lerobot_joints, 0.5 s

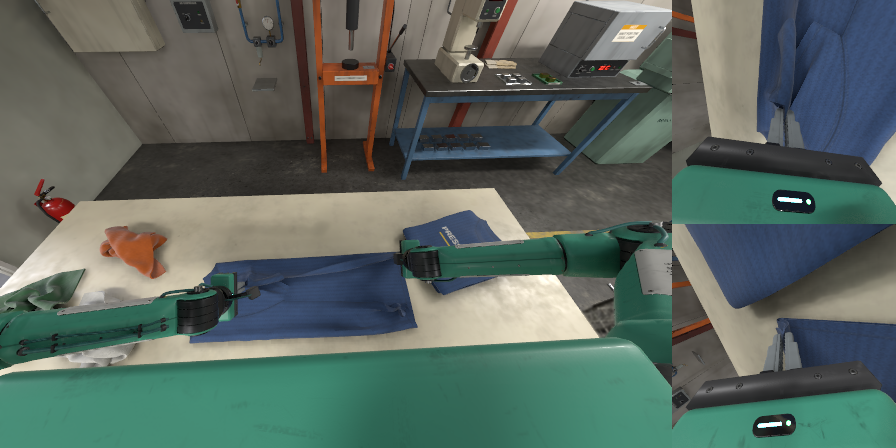R joints 65 54 -110 120 -164 63 5, 509 -243 852, 57 0 -82, -82 1 -57, 5. L joints 45 66 -94 137 6 -70 -1, 408 266 890, 58 -1 -81, -81 0 -58, 4. Torso joints 741. Base. Head -3 52. Camera 130 -3 1525, 62 -3 -79, -5 -100 0
{"right_j1.pos": 65.5, "right_j2.pos": 53.7, "right_j3.pos": -110.0, "right_j4.pos": 119.9, "right_j5.pos": -164.4, "right_j6.pos": 62.7, "right_j7.pos": 5.1, "right_grip.pos": 5, "left_j1.pos": 45.3, "left_j2.pos": 66.4, "left_j3.pos": -94.3, "left_j4.pos": 136.8, "left_j5.pos": 5.8, "left_j6.pos": -70.0, "left_j7.pos": -0.5, "left_grip.pos": 3, "t1.pos": 740.7, "forward.pos": 0.0, "left.pos": 0.0, "turn_left.pos": 0.0, "pan.pos": -2.9, "tilt.pos": 51.6}

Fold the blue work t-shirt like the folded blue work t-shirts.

{"right_j1.pos": 66.1, "right_j2.pos": 53.6, "right_j3.pos": -110.6, "right_j4.pos": 119.9, "right_j5.pos": -164.1, "right_j6.pos": 62.7, "right_j7.pos": 5.4, "right_grip.pos": 5, "left_j1.pos": 42.5, "left_j2.pos": 66.3, "left_j3.pos": -95.6, "left_j4.pos": 136.6, "left_j5.pos": -0.2, "left_j6.pos": -70.0, "left_j7.pos": 1.9, "left_grip.pos": 3, "t1.pos": 740.5, "forward.pos": 0.1, "left.pos": 0.0, "turn_left.pos": 0.0, "pan.pos": -3.0, "tilt.pos": 51.5}
